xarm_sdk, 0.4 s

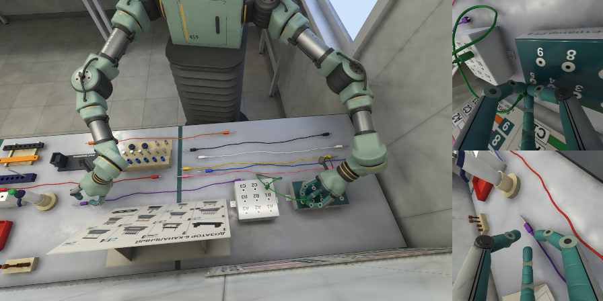R 700 -357 52, 32 -63 -71, -32 63 -71, 27, tips 0 -22 147, 19 11 146, -19 11 146. L 629 423 74, 37 -49 -79, -47 63 -62, 4, tips 0 8 142, 11 -4 143, -11 -4 143. Base. Camera 824 165 777, -45 -6 -89, -11 99 0
right.set_servo_cartesian([700.4, -356.8, 52.1, -135.0, 0.1, -153.2])
right.set_gripper_position(163)
right.move_thumb(0.0, -21.9, 146.6)
right.move_index(18.7, 10.9, 146.3)
right.move_middle(-18.5, 10.7, 146.2)
left.set_servo_cartesian([628.8, 423.1, 73.8, -142.0, 0.1, -142.8])
left.set_gripper_position(26)
left.move_thumb(0.0, 7.6, 141.8)
left.move_index(10.8, -3.9, 142.9)
left.move_middle(-10.7, -3.7, 143.2)
base.move(0.0, 0.0, 0.0)

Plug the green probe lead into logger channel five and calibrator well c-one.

right.set_servo_cartesian([700.7, -356.7, 51.8, -135.1, 0.1, -153.2])
right.set_gripper_position(165)
right.move_thumb(0.0, -22.2, 146.7)
right.move_index(18.6, 11.0, 146.2)
right.move_middle(-17.9, 10.0, 146.0)
left.set_servo_cartesian([628.2, 423.6, 66.2, -142.2, 0.0, -142.9])
left.set_gripper_position(71)
left.move_thumb(0.0, 7.4, 141.9)
left.move_index(-17.3, -0.4, 124.0)
left.move_middle(17.3, -0.3, 125.1)
base.move(-0.2, 0.1, 0.0)
